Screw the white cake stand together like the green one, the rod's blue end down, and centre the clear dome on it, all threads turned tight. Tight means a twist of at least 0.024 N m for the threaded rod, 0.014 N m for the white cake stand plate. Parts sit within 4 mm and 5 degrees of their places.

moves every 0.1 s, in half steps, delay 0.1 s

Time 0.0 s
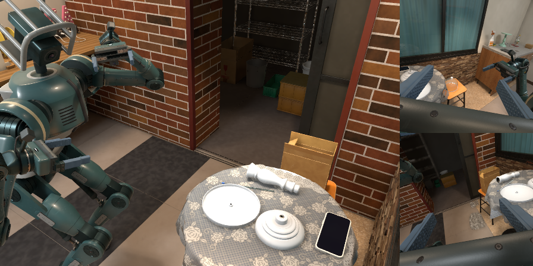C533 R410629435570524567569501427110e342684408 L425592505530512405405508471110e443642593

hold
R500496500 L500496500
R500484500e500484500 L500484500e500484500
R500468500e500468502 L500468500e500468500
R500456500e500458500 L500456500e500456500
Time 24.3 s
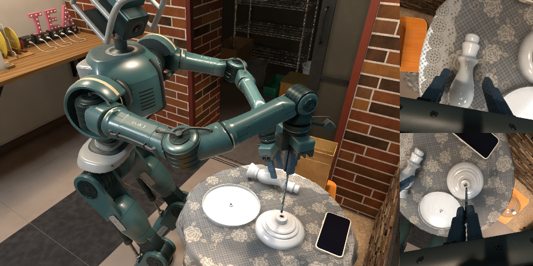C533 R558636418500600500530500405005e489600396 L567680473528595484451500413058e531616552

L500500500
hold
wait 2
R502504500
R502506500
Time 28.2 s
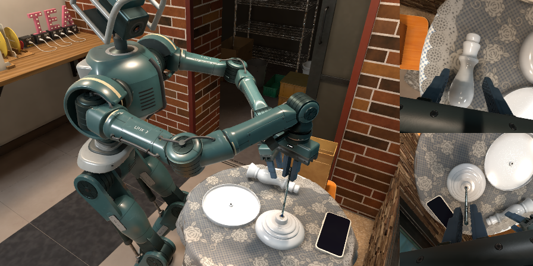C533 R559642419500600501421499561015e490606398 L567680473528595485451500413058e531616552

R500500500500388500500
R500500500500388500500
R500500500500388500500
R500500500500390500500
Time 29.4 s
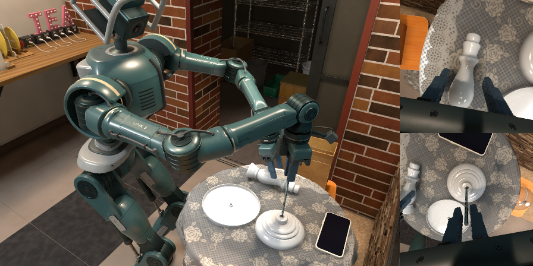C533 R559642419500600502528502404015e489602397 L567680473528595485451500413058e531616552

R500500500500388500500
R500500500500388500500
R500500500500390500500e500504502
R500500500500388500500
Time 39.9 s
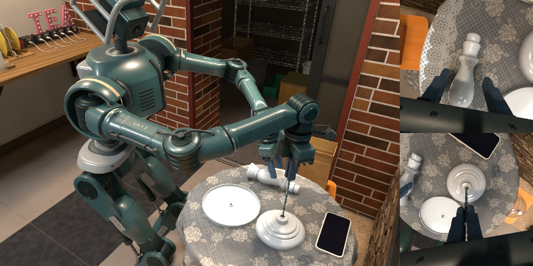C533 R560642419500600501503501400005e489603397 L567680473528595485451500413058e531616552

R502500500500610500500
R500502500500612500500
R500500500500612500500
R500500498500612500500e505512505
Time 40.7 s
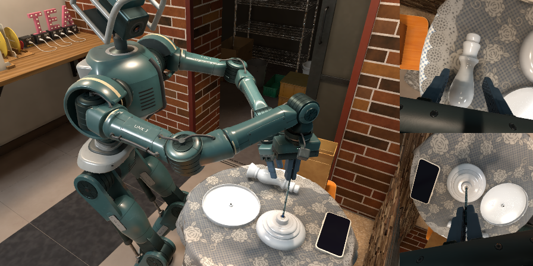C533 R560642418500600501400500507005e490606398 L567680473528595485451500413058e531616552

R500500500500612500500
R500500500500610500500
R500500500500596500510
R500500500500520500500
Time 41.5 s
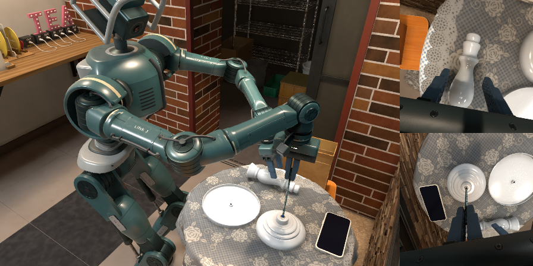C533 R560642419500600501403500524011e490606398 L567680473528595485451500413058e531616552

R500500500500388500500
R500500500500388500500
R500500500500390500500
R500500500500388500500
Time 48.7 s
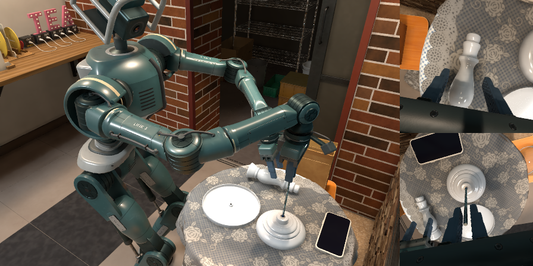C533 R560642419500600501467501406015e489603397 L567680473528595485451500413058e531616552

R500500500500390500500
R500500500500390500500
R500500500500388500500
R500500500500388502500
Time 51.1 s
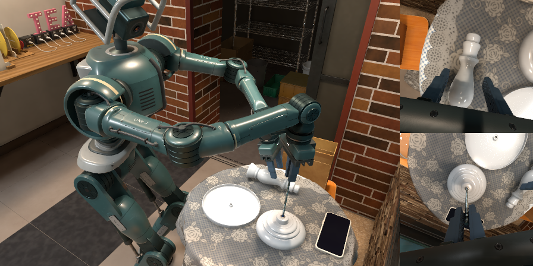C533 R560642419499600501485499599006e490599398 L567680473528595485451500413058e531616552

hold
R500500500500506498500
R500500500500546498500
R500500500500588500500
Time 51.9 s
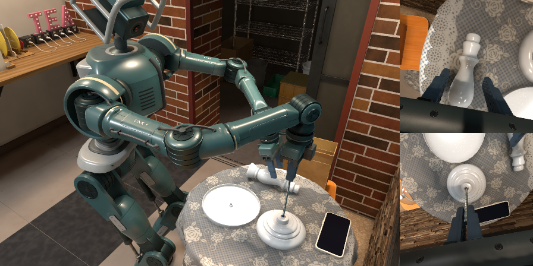C533 R561642419499600502573500569005e490600398 L567680473528595485451500413058e531616552

R500502500500612500500
R500502500500610500500
R500500500498610500500
R500500500498612500500
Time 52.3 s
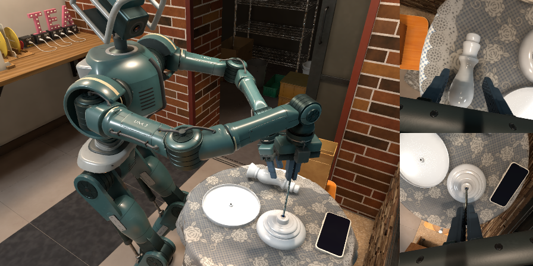C533 R561642419500600502600501492005e490601398 L567680473528595485451500413058e531616552

R500502500500612500500
R500502500500612500500
R500500500498610500500
R500500500498610500500
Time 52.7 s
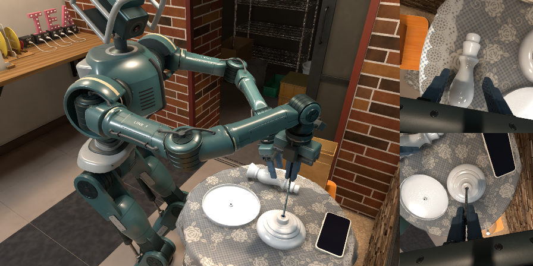C533 R561642419500600502561501421005e490602398 L567680473528595485451500413058e531616552

R500502500500612500500
R500500500500612500500
R500500500500610500500
R500500500500612500500
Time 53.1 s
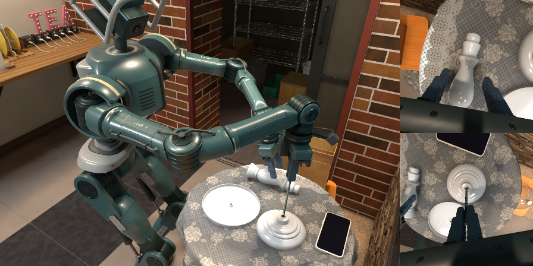C533 R561643419501600501482501402005e490603398 L567680473528595485451500413058e531616552

R500500500500612500500
R500500500500612500500e505510505
R500500500500610500500
R500500500500612500500
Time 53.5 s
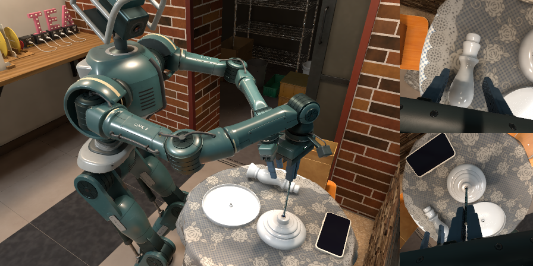C533 R561643419501600501415501447005e490604398 L567680473528595485451500413058e531616552

R500500500500612500500
R500500500500612500500
R500500500500612500500
R500500500500612500500
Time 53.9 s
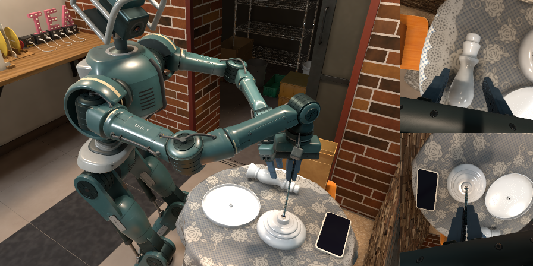C533 R561643419500600500404500528005e490605399 L567680473528595485451500413058e531616552

R500500500500612500500
R500500500500596500510
R500500500500520500500
R500498500500436500500
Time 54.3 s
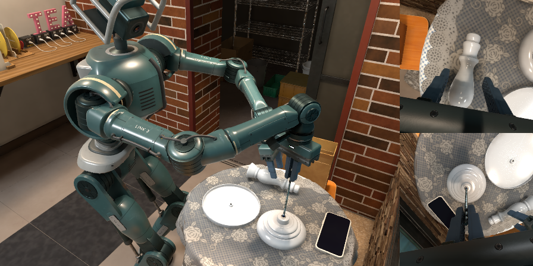C533 R560643419499600501433499574015e491606400 L567680473528595485451500413058e531616552

R500498500500396500500
R500500500502388500500
R500500500502388500500
R500500500500388500500
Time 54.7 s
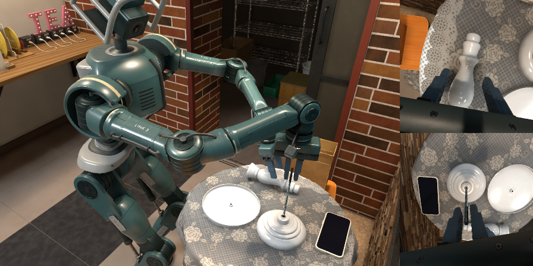C533 R561643419500600501400500503015e490605399 L567680473528595485451500413058e531616552

R500500500500390500500
R500500500500388500500
R500500500500388500500
R500500500500390500500
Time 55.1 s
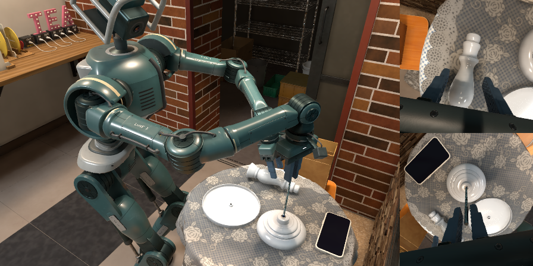C533 R561642419500600501431501427015e490603398 L567680473528595485451500413058e531616552

R500500500500390500500
R500500500500388500500
R500500500500388500500
R500500500500388500500
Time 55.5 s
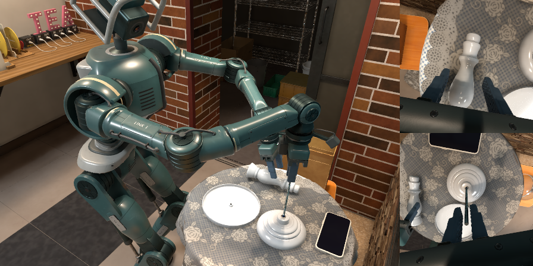C533 R561643419500600501507501400015e490602398 L567680473528595485451500413058e531616552

R500500500502388500500
R500500500502388500500
R500500500500388500500
R500500500500388500500
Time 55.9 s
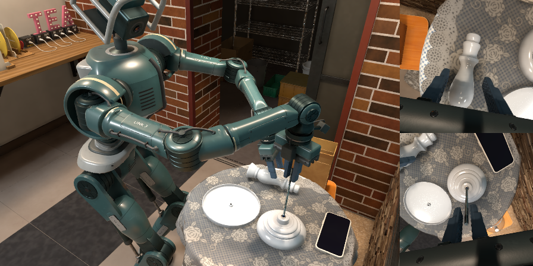C533 R561642419500600502579501438015e490601398 L567680473528595485451500413058e531616552

R500502500500388500500
R500500500500388500500
R500500500500390500500
R500500500500390500500
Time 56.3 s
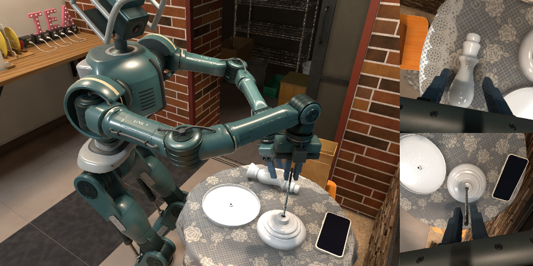C533 R561643419500600502599500517015e490600398 L567680473528595485451500413058e531616552

R500500498500388500500
R500500498500388500500
R500500500500388502500
R500500500500388502500
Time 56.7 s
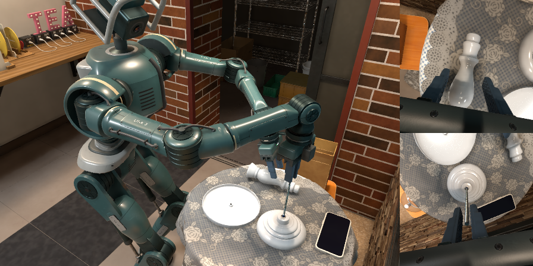C533 R561643419499600501553499585015e490599398 L567680473528595485451500413058e531616552

R500500500500388500500
R500500500500396500500
R500500500500434500500
hold
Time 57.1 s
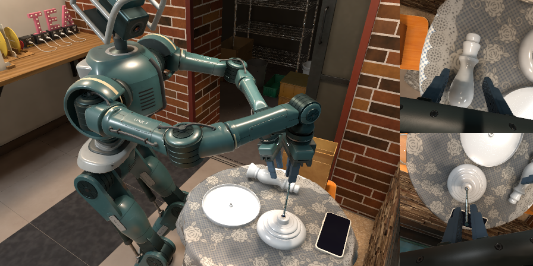C533 R561643419500600501486499599015e490599398 L567680473528595485451500413058e531616552

hold
hold
R500500500500500500485
hold
hold
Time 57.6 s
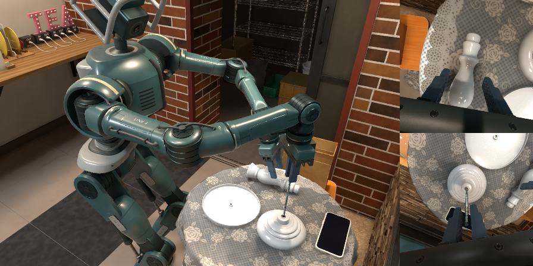C533 R561643419500600501485499599006e490599398 L567680473528595485451500413058e531616552

hold
R500500500500526500500
R500500500500570500500
R500502500500600500500e502512502
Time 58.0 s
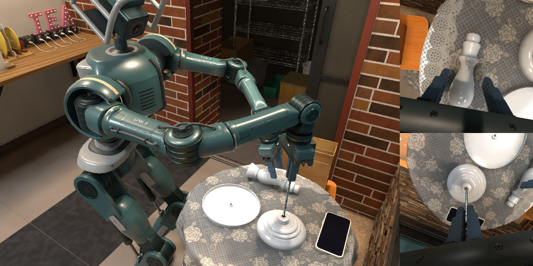C533 R561643419500600501499499600005e490599398 L567680473528595485451500413058e531616552

R500502500500610500500
R500500500500612500500
R500500500498612500500
R500502500498610500500
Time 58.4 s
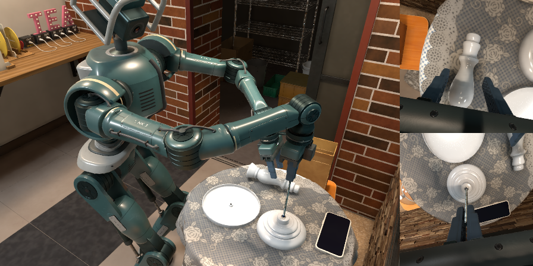C533 R561643419500600502573499569005e490601398 L567680473528595485451500413058e531616552

R500502500500612500500
R500500500500612500500
R500500500500610500500
R500502500498610500500
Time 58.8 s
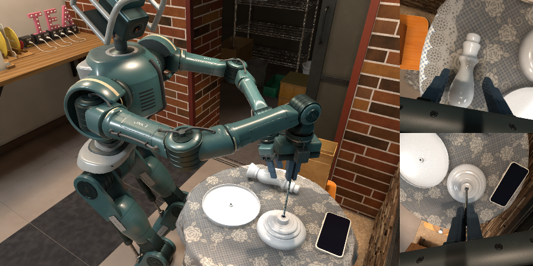C533 R561643419500600502600500492005e490601398 L567680473528595485451500413058e531616552

R500500500498612500500
R500500500500612500500
R500500500500612500500
R500500500500612500500
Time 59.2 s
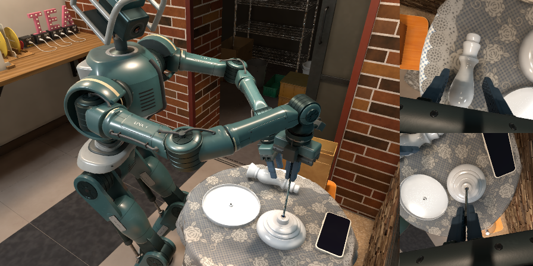C533 R561643419500600502561501421005e490602398 L567680473528595485451500413058e531616552

R500500500500610500500
R500500500500612502500
R500500500500612502500
R500500502500610500500
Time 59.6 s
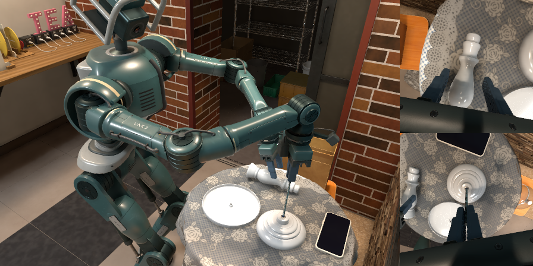C533 R561643419500600502482502402005e490603398 L567680473528595485451500413058e531616552

R500500502500610500500
R500500500500612500500
R500500500500612500500e503514506
R500500500500612500500
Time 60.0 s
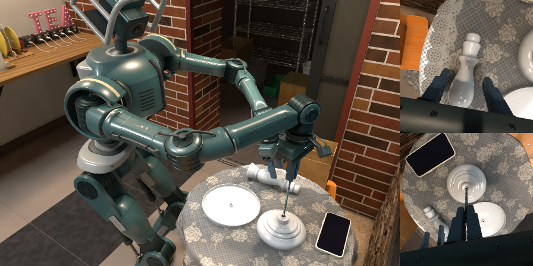C533 R561643419501600501415501448005e490605398 L567680473528595485451500413058e531616552

R500500500500610500500
R500500500500612500500
R500500500500612500500
R500500500500612500500
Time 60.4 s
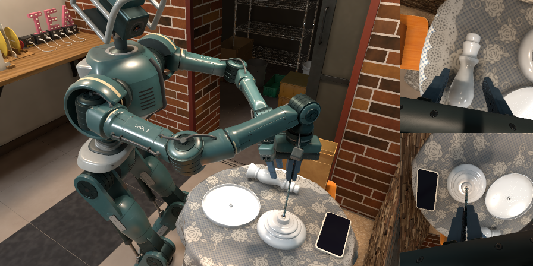C533 R561643419500600500404500528005e491606399 L567680473528595485451500413058e531616552

R500500500500612500500
R500500500500562500510
R500498500500472500500
R500498500500410500500
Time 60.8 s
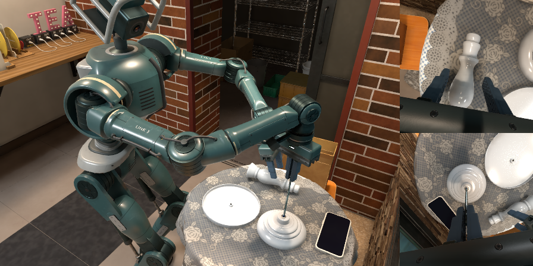C533 R561643419499600501433499575012e491607400 L567680473528595485451500413058e531616552

R500500500500390500500
R500500500500388500500
R500500500500388500500
R500500498500388500500
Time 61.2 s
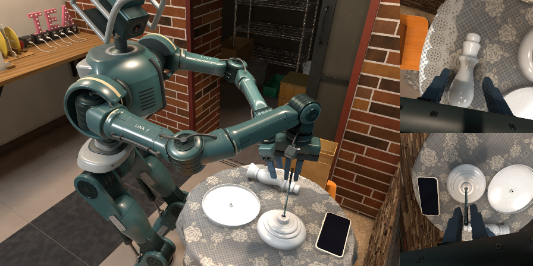C533 R561643419500600501400500503015e490605399 L567680473528595485451500413058e531616552

R500500500502388500500
R500500500502388500500
R500500500500388500500
R500500500500390500500
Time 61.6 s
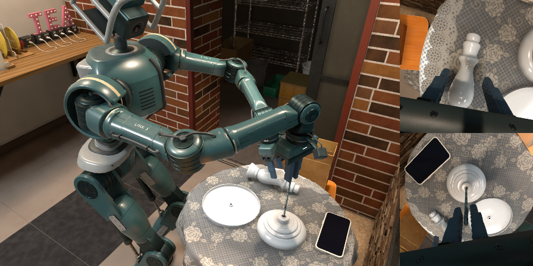C533 R561643419500600501431501428015e490604398 L567680473528595485451500413058e531616552

R500500500500390500500
R500500500500388500500
R500500500500388500500
R500500500500388500500
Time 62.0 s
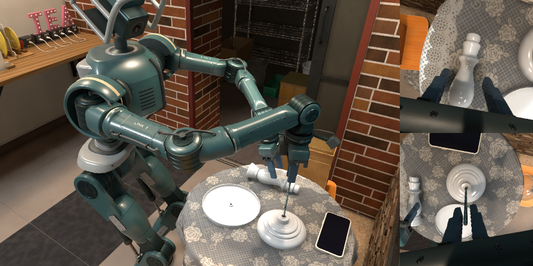C533 R561643419500600501508501400015e490602398 L567680473528595485451500413058e531616552

R500500500500390500500
R500500500500388500500
R500500500502388500500
R498500500502388502500
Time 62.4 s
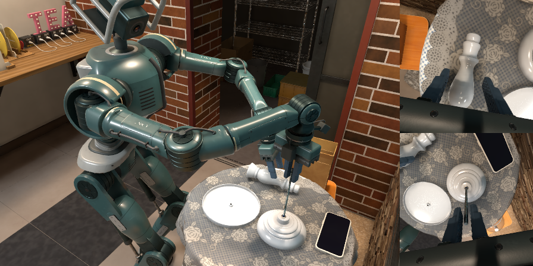C533 R561643419500600501579501439015e490601398 L567680473528595485451500413058e531616552

R500500500500390500500
R500500500500388500500
R500500500500388500500
R500500500500388500500
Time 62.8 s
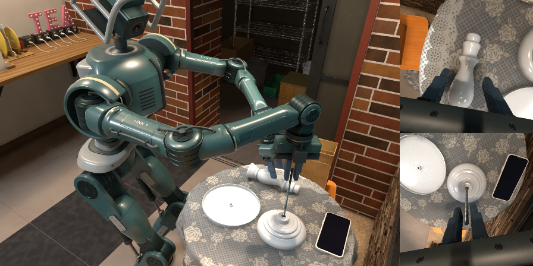C533 R561643419500600502598500518015e490600398 L567680473528595485451500413058e531616552

R500500500500390500500
R500500500500390500500
R500500500500388500500
R500500500500388500500
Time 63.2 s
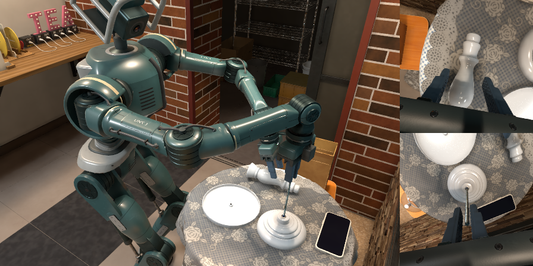C533 R561643419500600501553499585015e490600398 L567680473528595485451500413058e531616552

R500500500500388500500
R500500500500414502500
R500500500500458502500
R500500500
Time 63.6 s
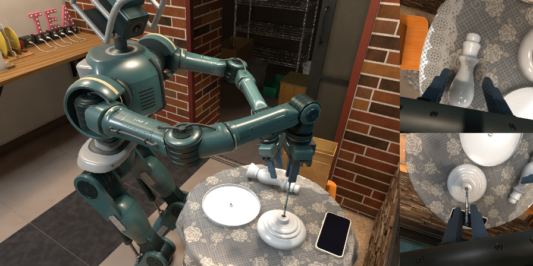C533 R561643419499600501486499599015e490599398 L567680473528595485451500413058e531616552

hold
hold
R500500500500500500485
hold
hold
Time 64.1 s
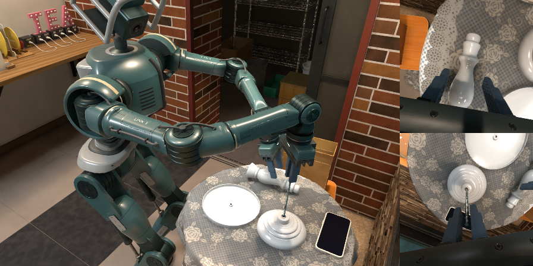C533 R561643419499600501484499599006e490599398 L567680473528595485451500413058e531616552

hold
R500502500500526500500
R500502500500570500500
R500502500500602500500
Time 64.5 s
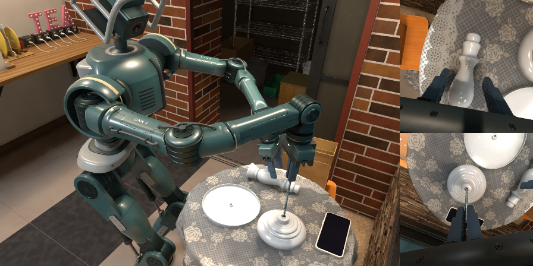C533 R561643419499600501499499600005e490599398 L567680473528595485451500413058e531616552

R500502500498610500500e500510500
R500502498498612500500
R500502498498612500500
R500502498498612500500
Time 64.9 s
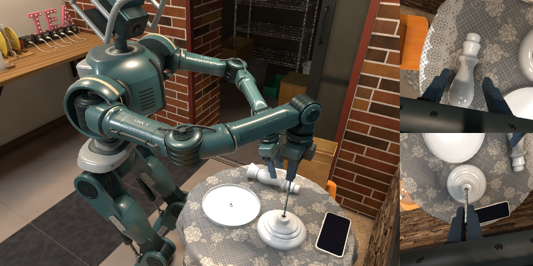C533 R561643419499600502572499569005e490601398 L567680473528595485451500413058e531616552

R500502500498612500500
R500502500498610500500
R500502498498610500500
R500502498498612500500
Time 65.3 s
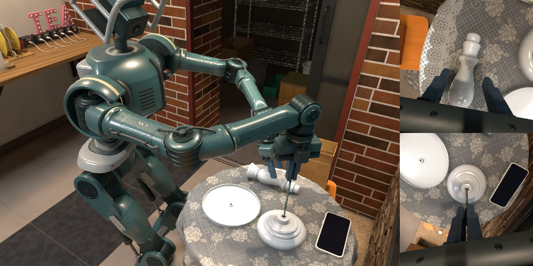C533 R561643419500600502600500493005e490601398 L567680473528595485451500413058e531616552

R498502498498612502500
R498502500498612502500
R500502500498612502500
R500502500498612502500
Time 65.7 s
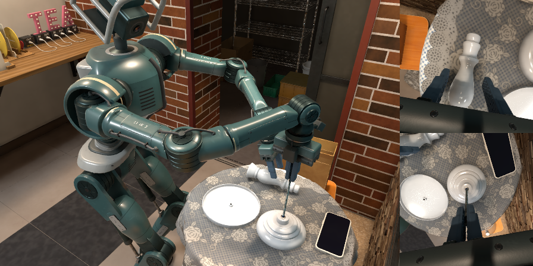C533 R561643419501600502561501421005e490602398 L567680473528595485451500413058e531616552

R500502500500610502500
R498502500500612502500
R498502500500612502500
R500500502500612502500
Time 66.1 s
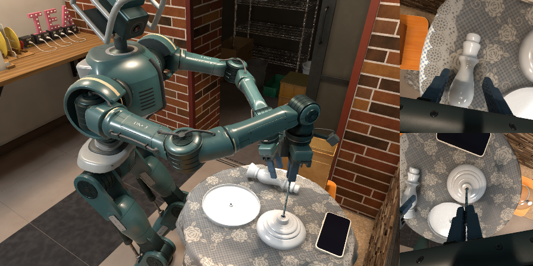C533 R561643419501600501482501402005e490603398 L567680473528595485451500413058e531616552

R500500502500612502500
R500502502500612500500
R500500500500610500500e501514504
R500500500500612500500
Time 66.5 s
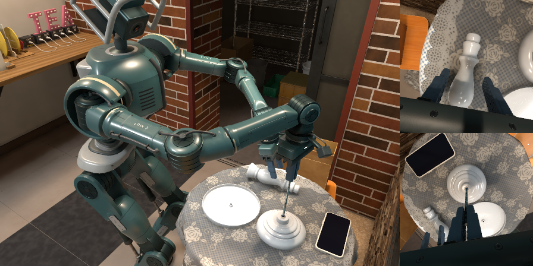C533 R561643419500600501415501448005e490604398 L567680473528595485451500413058e531616552

R500500500500612500500
R500500500500612500500
R500500500500612500500
R500500500500610500500
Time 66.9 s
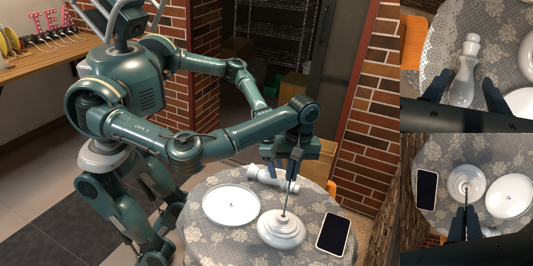C533 R560643419500600500404499528005e491606399 L567680473528595485451500413058e531616552

R500500500500612498500
R500500500500562498510
R502500500500472500500
R502500500500410500500
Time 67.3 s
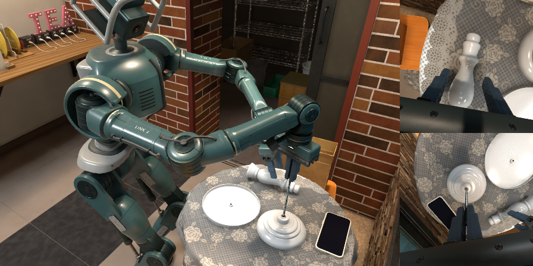C533 R560643419500600501433499574013e491606399 L567680473528595485451500413058e531616552

R500498500500390500500
R500500500500390500500
R500500500500390500500
R500500500500388500500
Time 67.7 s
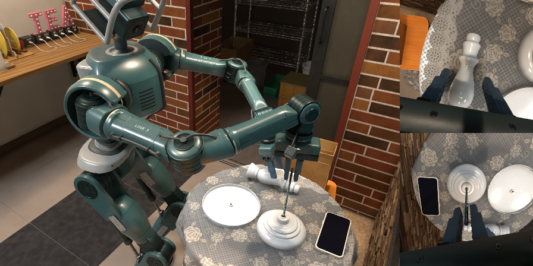C533 R561643419500600500400500503015e490605399 L567680473528595485451500413058e531616552

R500500500502388500500
R500500500500388500500
R500500500500388500500
R500500500500390500500
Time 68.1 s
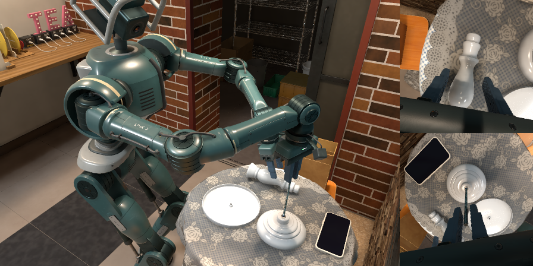C533 R561643419501600501431501427015e490603398 L567680473528595485451500413058e531616552

R500500500500390500500
R500500500500388500500
R500500500500388500500
R500500500500390500500
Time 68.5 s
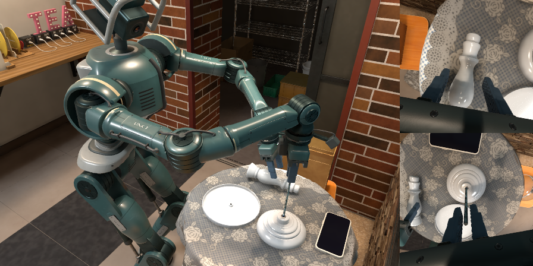C533 R561643419500600501508501400015e490602398 L567680473528595485451500413058e531616552

R500500500500390500500
R500500500500388502500
R500500500500388502500
R500500500500388500500
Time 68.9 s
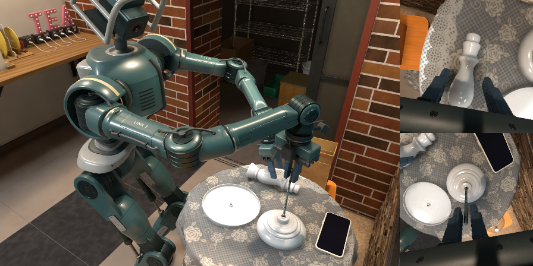C533 R561643419500600501579501439015e490601398 L567680473528595485451500413058e531616552

R500500500502390500500
R498500500502390500500
R500500500500388500500
R500500500500388500500
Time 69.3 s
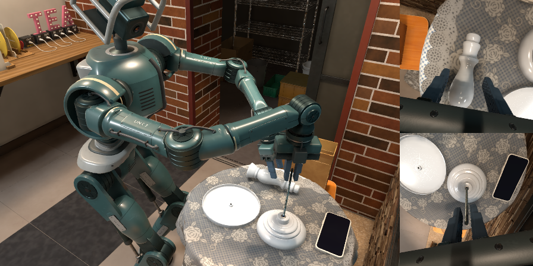C533 R560643419500600502598500518015e490600398 L567680473528595485451500413058e531616552

R500500500500388500500
R500500500500388500500
R500500500500388500500
R500500500500388500500
